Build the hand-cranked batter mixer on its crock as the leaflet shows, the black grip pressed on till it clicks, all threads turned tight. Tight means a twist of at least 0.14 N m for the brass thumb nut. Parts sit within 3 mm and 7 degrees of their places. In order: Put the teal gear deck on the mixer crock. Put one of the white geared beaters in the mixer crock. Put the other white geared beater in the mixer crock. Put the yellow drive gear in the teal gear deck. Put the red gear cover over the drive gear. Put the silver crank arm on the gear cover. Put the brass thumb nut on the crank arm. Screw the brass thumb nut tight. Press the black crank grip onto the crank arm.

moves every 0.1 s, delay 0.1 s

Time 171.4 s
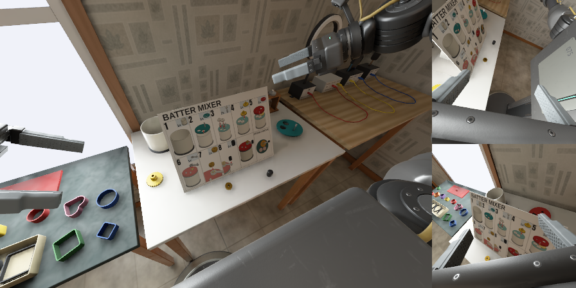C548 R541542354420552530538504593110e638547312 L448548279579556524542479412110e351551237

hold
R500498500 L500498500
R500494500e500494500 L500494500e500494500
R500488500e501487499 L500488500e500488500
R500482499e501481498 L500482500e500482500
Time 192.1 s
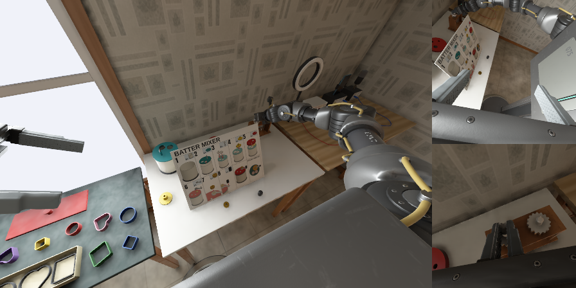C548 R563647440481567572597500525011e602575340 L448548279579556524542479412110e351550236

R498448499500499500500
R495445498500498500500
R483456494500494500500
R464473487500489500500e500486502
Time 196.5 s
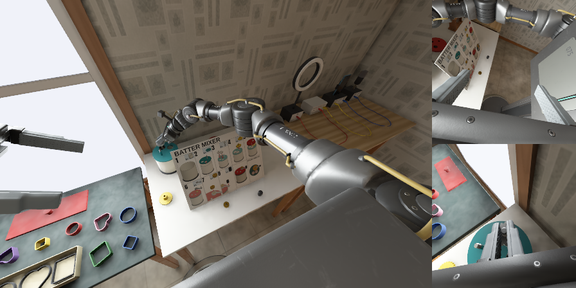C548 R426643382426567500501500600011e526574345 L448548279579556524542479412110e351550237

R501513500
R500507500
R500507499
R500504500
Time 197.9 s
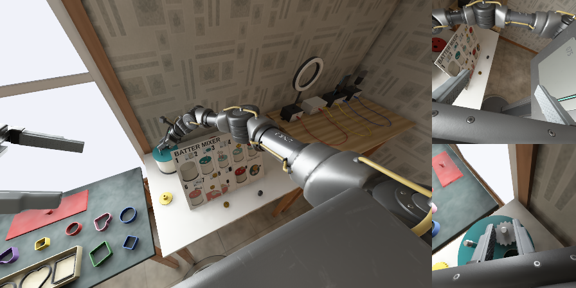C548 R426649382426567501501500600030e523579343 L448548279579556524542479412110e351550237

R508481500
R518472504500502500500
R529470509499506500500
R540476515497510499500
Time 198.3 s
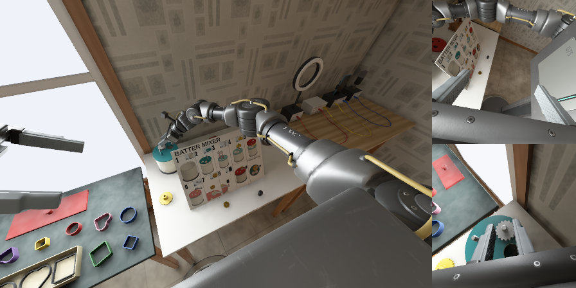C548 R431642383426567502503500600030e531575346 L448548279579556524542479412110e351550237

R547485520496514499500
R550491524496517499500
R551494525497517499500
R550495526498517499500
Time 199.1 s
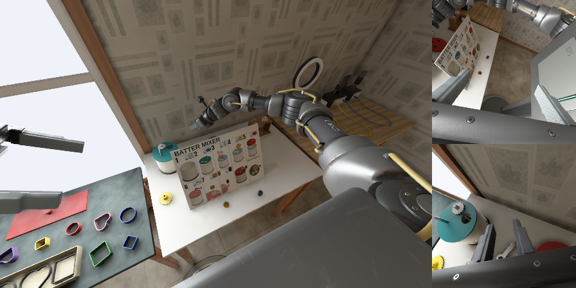C548 R471634403436571529547506588030e567570352 L448548279579556524542479412110e351551237

R551497526499517498500e529492496
R551498525500517498500
R552499525500517498500
R552500524500517498500
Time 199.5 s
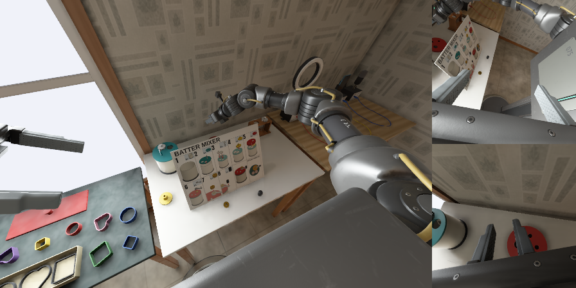C548 R493632414447573543567505574030e579568350 L448548279579556524542479412110e351551237

R553501524501517498500
R553501523501517498500
R555502522501517498500
R554502520501517498500
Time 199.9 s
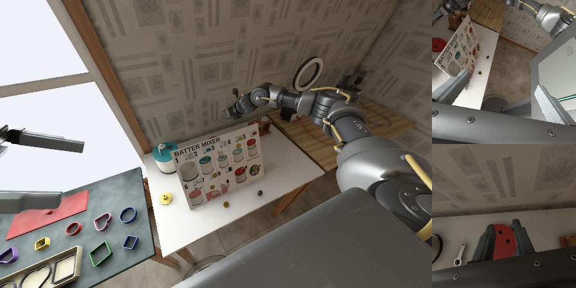C548 R515633424461573555583503555030e589567348 L448548279579556524542479412110e351551237

R555503519502517499500
R556503518502518499500
R556505516502518499500
R556505513503518499500e515499493
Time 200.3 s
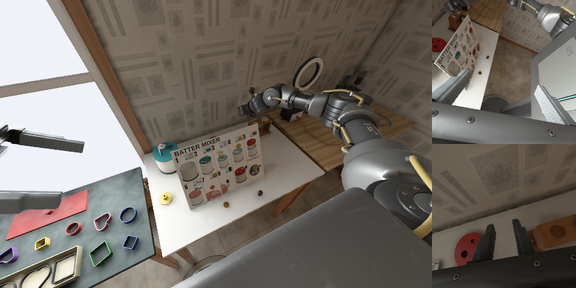C548 R538634432477573565594501533030e597568345 L448548279579556524542479412110e351551237

R557506511503518499500
R556506509503518500500
R556507506503518500500
R549506504504516500500
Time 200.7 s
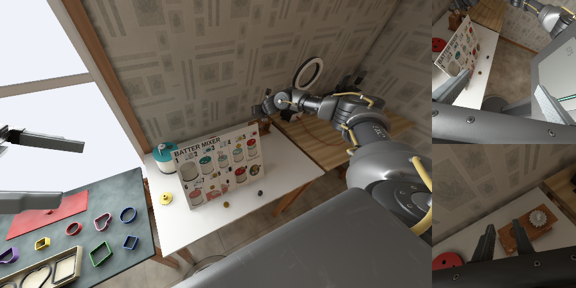C548 R562637437495570571600499507030e603568341 L448548279579556525542479412110e351551237

R542506501504513501500
R529504500503509501500
R514502500
hold
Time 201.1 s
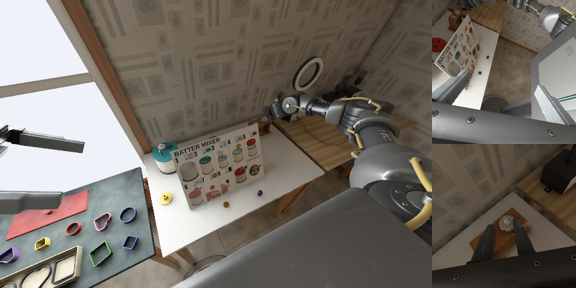C548 R577639437506567574600501491030e608570338 L448548279579556524542479412110e351551237

hold
hold
R500512508
R501524516
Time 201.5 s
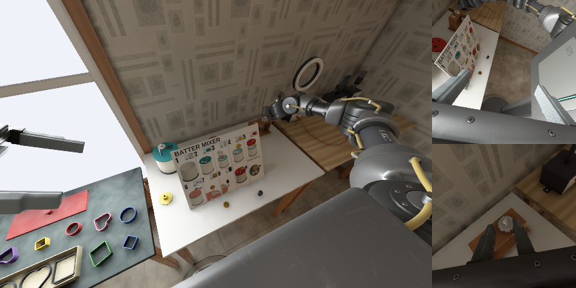C548 R577639438507567574600500491030e608570338 L448548279579556524542479412110e351551237

R500528519
R500524517
R500518513
R501513509
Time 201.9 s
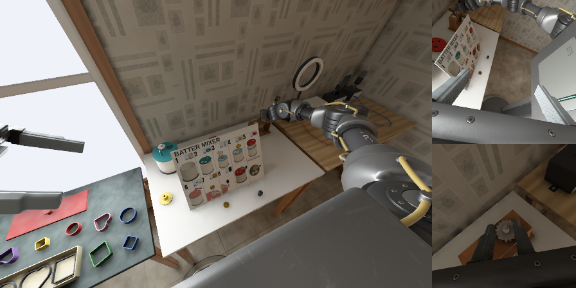C548 R577650445506567574600500491030e599576341 L448548279579556524542479412110e351550236

R500505505
hold
R500500500
R500500500
hold
R500500500500500500470
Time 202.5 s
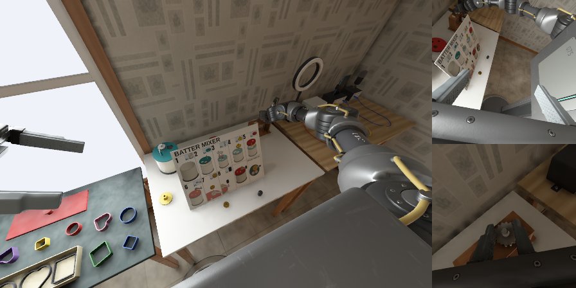C548 R577652447507567574600500491030e595579342 L448548279579556524542479412110e351551237

hold
hold
hold
hold
hold
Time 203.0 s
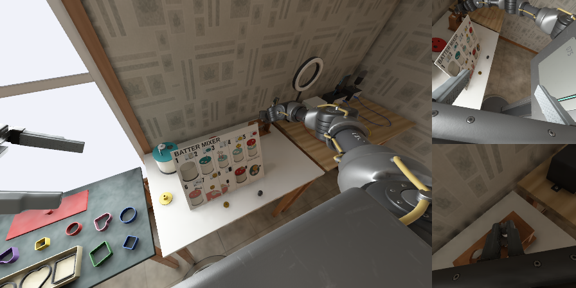C548 R577652447507567574600500491011e595579343 L448548279579556524542479412110e351551237

R500492500
R500479500
R500465500
R500454499
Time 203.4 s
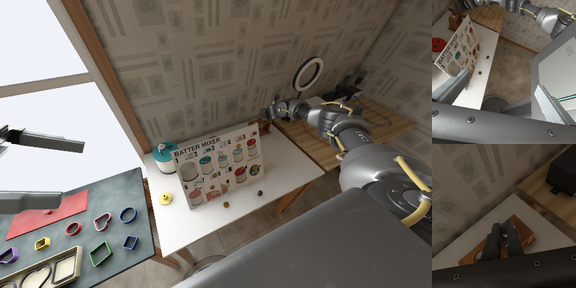C548 R577647447507567574600500491011e596577342 L448548279579556524542479412110e351551236

R498448499
R495446498500499500500
R483455493500494500500
R465473486499488500500
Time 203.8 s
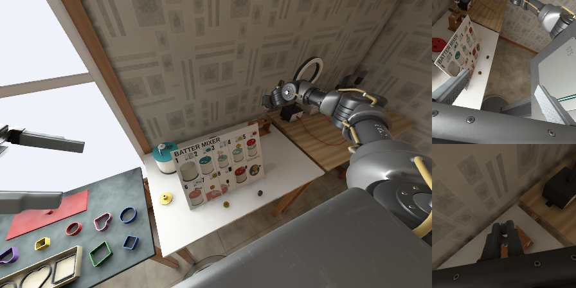C548 R576626447505566575600500492011e603566342 L448548279579556524542479412110e351551237

R452488481499484500500e504492499
R446496479500482500500e501496500
R445499478500481500500e501497500
R445500478500481500500
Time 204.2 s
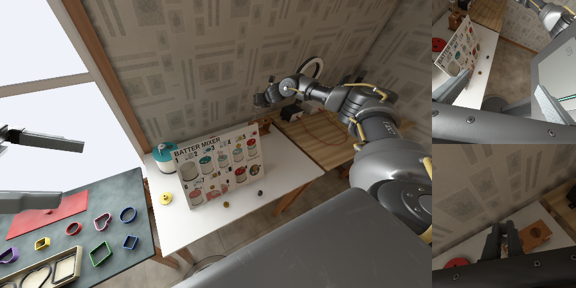C548 R556621438489567573599500515011e605562341 L448548279579556524542479412110e351551237

R445500477500481501500
R445500476500481501500
R445500476500481500500
R445499477500481500500
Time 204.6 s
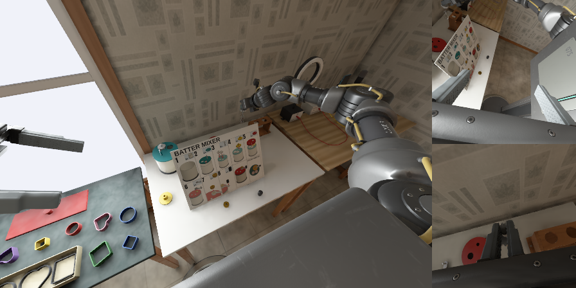C548 R533621428469567568591500541011e603562342 L448548279579556524542479412110e351550237

R445499477500481500500
R445499476500481500500
R446500475500482500500
R447499475500482501500e479499509
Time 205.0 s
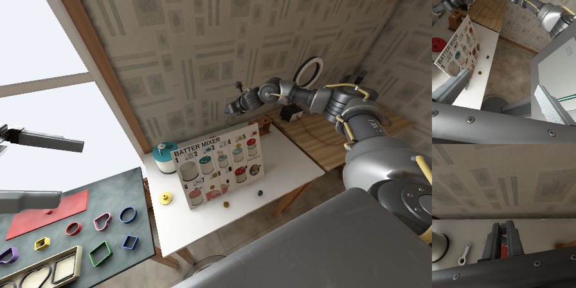C548 R510621418452567557577500564011e597564345 L448548279579556524542479412110e351550237

R446499475500481501500
R446499476500481500500
R446501475500481500500
R447500475500481500500
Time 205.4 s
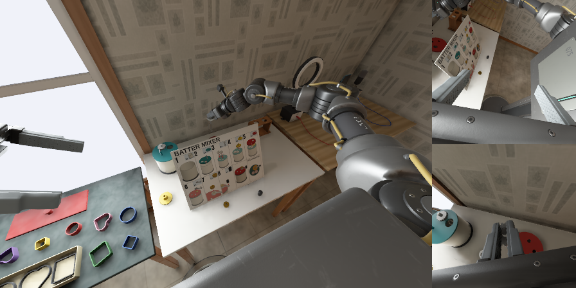C548 R488620408439567542557500582011e587564349 L448548279579556525542479412110e351550237

R448499475500482500500
R448499475500482500500
R448499475500482500500
R450499475500482500500
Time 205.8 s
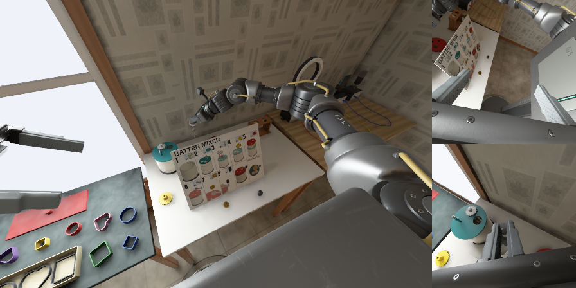C548 R466621397430567525533500594011e572564352 L448548279579556525542479412110e351550237

R454499477500484500500
R461500481500486500500
R474500487500490500500
R489499494
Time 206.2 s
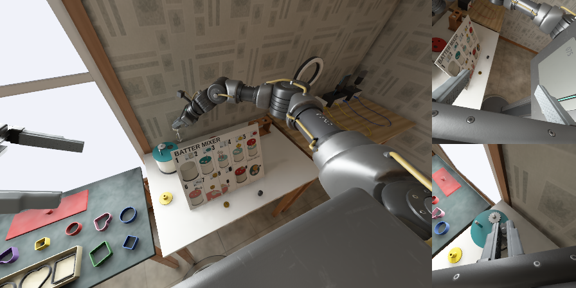C548 R448620388426567508511500599011e556564353 L448548279579556525542479412110e351550237

hold
hold
hold
R486503494
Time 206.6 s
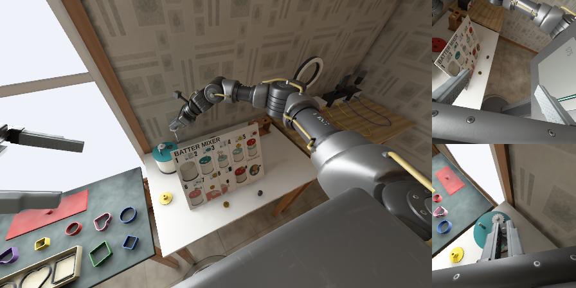C548 R447620387426567507509500600011e553563353 L448548279579556524542479412110e351550237

R472507488
R470510487
R480510492
R491509495
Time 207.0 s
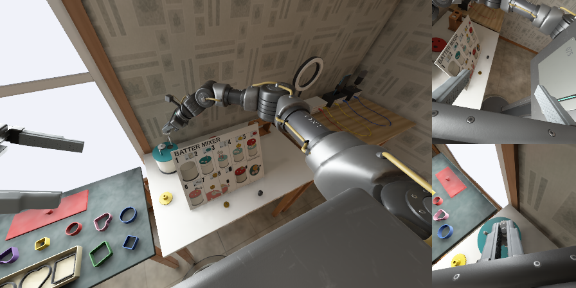C548 R438623384426567507509500600011e546565352 L448548279579556525542479412110e351550237

R499509499
R501516500
R500525500
R499531499
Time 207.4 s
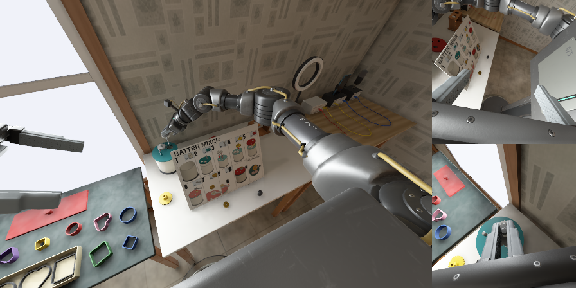C548 R436629383426567507509500600011e543568351 L448548279579556525542479412110e351550237

R500532500
R501533500
R501530500
R500523500
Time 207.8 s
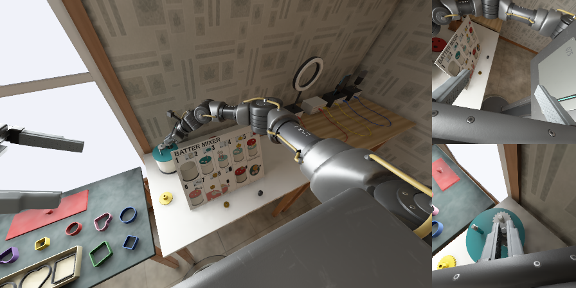C548 R436643383426567507509500600011e541576349 L448548279579556524542479412110e351550237

R500515500
R500509500
R500507499
hold
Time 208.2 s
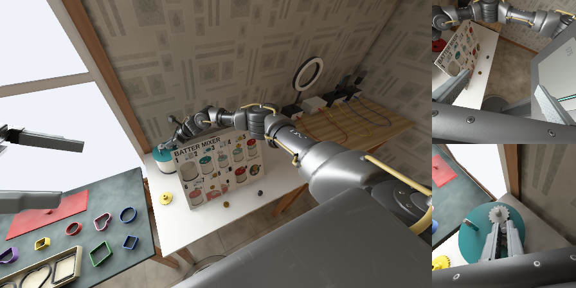C548 R436648383426567507509500600011e539580348 L448548279579556525542479412110e351550237

hold
R500502500
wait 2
R500502500499500499519 L500500501500500500460
L500500501500500500460
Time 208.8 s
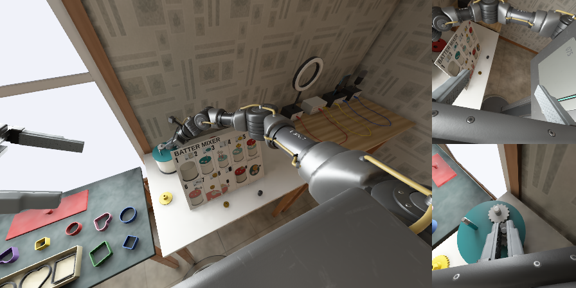C548 R436649383426567507509500600011e538581347 L448548279579556525542479412110e351550237

L500500500500500500460
L500500500500500500460
R501500500 L500500500500500500466
hold
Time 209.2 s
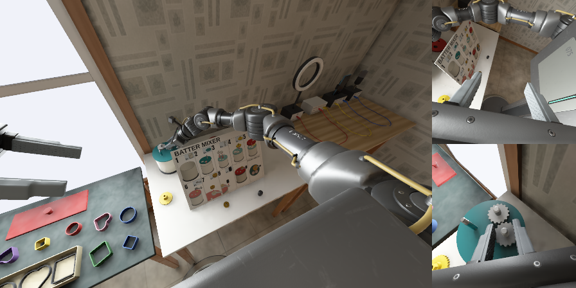C548 R436649383426567506509501600030e538580347 L448548279579556525542479412066e351550237

hold
hold
R503494500 L495504501500498501500
R507483499 L487512504500494501500
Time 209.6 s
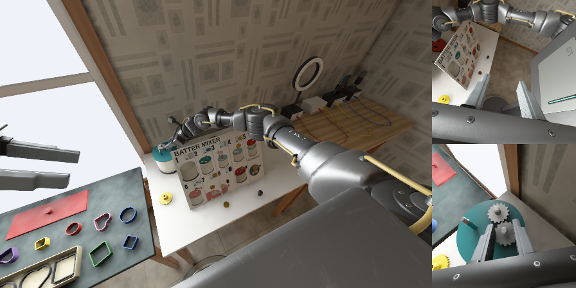C548 R436649383426567506509501600030e538580347 L448548279579556524542479412046e351550237

R512471498 L478520507501489502500
R515462496500500498500 L470526508501486503500
R518457493499499495500 L465530509501484504500
R519455491498498493500 L463532510501483504500
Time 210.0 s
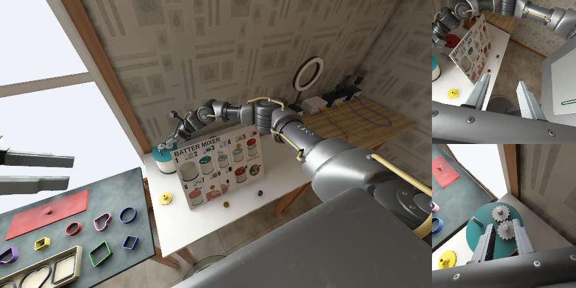C548 R441639382427568507510500600030e546574350 L439556282574558535554481418046e348554227

R521457487498499493500 L462533511501483505500
R524460481498500494500e522466506 L461534512501482505500
R526465475498501497500e528473504 L462533511501482504500
R528468471498502500500 L463532510501482504500
